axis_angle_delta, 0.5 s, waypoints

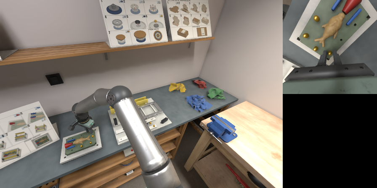R 598 255 913, 0 1 -100, 71 70 1, 21. Base. Camera 12 114 1604, 73 -33 -60, -41 -91 0

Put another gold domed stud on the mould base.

position: -0.4 -0.7 1.7; rotation: 0.00 0.02 -1.00 1.3; gripper: 2.0
base: 0.0 0.0 0.0
